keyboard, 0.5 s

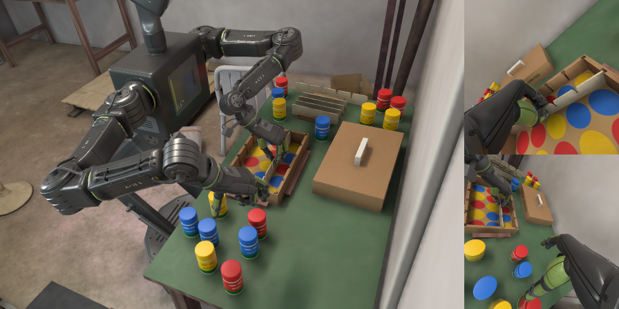R -51 639 576, 0 100 0, 92 0 40, 96, tips 15 -12 123, 24 105 124, 6 106 125, -10 40 67, -22 39 60. L 53 778 881, 13 99 1, -92 12 38, 0, tips 15 -39 124, 24 -53 126, 7 -54 125, -10 -43 56, -22 -42 51. Base. Camera 821, -7 65 76, 99 10 0

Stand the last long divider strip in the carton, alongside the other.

L> z14 thumb 0 7 0 index 0 -9 -1 middle 0 -7 0 ring 0 2 6 little 0 2 5
